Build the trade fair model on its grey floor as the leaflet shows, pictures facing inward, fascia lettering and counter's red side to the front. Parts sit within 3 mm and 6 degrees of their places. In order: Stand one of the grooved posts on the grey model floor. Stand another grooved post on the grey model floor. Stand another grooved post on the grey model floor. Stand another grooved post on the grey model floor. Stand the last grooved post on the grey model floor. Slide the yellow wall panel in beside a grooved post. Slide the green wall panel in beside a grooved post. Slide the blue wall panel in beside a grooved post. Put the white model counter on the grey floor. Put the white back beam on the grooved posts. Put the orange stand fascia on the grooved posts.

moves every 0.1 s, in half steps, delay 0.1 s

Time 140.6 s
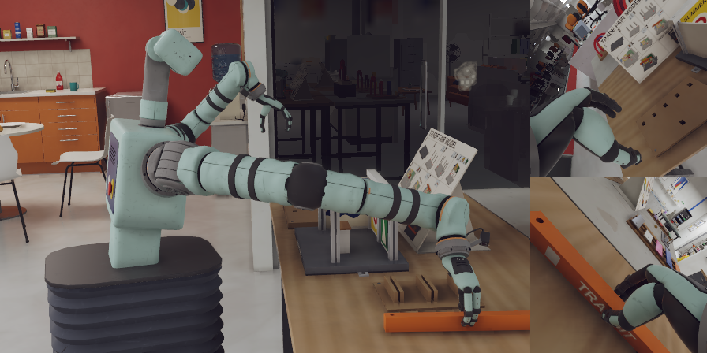C512 R588632551500600500502500400017t514523604i517553605m504553605e514570566 L503572781500600500400500491062t509497604i518423605m503423605e427577794

R497434503500498500500
R496428501500496500500
R496416499500488500500
R497406500500478500500
R497398500500474500500
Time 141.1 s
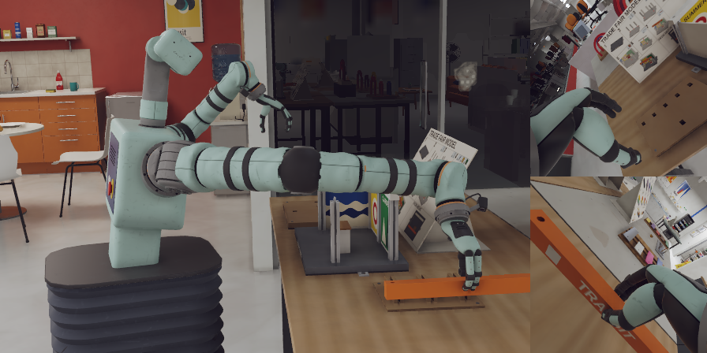C512 R588611551500600500512500401017t514523604i517553605m504553605e511560561 L503572781500600500400500491062t509497604i518423605m503423605e427577794

R496396501500474500500
R494396508501474501500
R490398518501474501500
R483410537500472500500
R474424554500470500500
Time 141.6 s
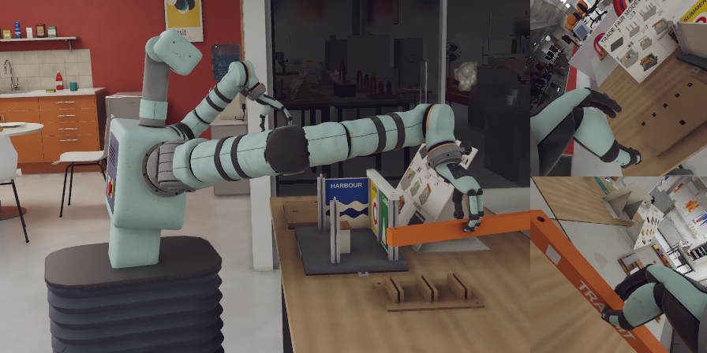C512 R586584556500600500537500407017t514524604i517554605m504553605e505550557 L503572781500600500400500491062t509497604i518423605m503423605e427577794

R466446571500468500500
R462466583500466500500
R459484589501470501500e489486494
R457494593501474501500e494486500
R457500596501474501500
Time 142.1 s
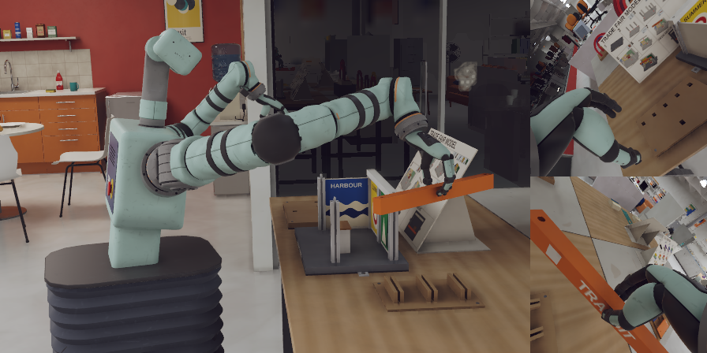C512 R576576578501600499563499422017t514524604i517554605m504553605e500545554 L503572781500600500400500491062t509497604i518423605m503423605e427577794

R457500596501474501500
R457500596501474501500
R456500595501474501500
R456502595503474503500
R457502596503474503500
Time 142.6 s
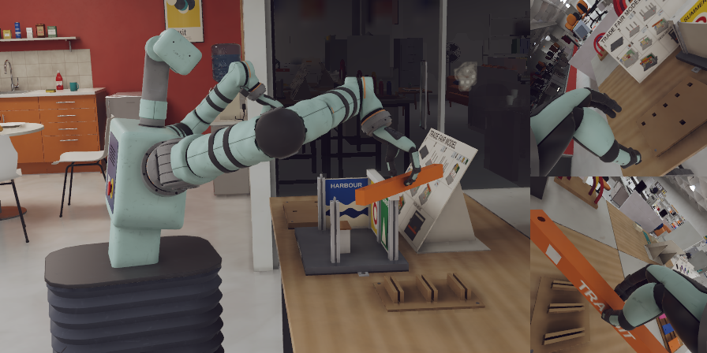C512 R565577605501600500580499440017t514524604i517554605m504553605e503543557 L503572781500600500400500491062t509497604i518423605m503423605e427577794

R457504596501476501500
R457504596501476501500
R456506595501474501500
R456506595503474500500
R456506595501474501500
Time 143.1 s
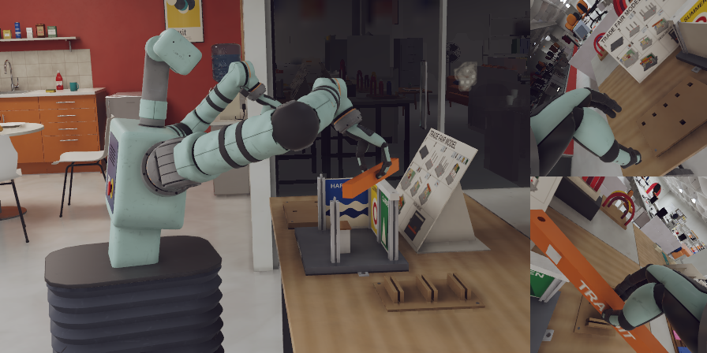C512 R552579634501600500593499464017t514524604i517554605m504553605e511541568 L503572781500600500400500491062t509497604i518423605m503423605e427577794

R457506593501474501500
R456508592501476501500
R456506592501476501500
R457506593503474500500e530510572
R459506592501474499500
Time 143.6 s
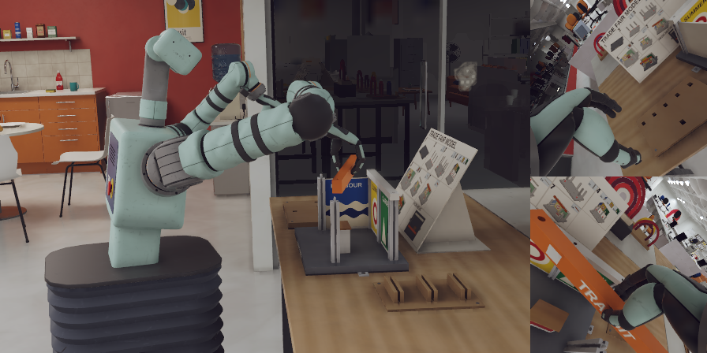C512 R542581658500600500599500485017t514524604i517554605m504553605e519540586 L503572781500600500400500491062t509497604i518423605m503423605e427577794

R462504583500478500500
R463502573501480501500
R472502557503484500500
R482502538503488500500
R489500517
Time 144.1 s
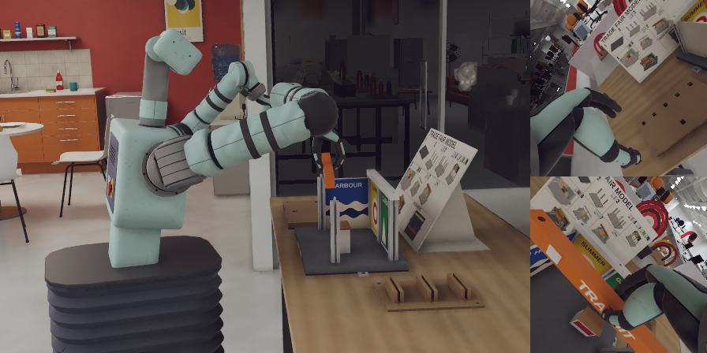C512 R534583676500600500600500502017t514524604i517554605m504553605e522541601 L503572782500600500400500491062t509497604i518423605m503423605e427577794

hold
hold
hold
hold
hold
R499496496
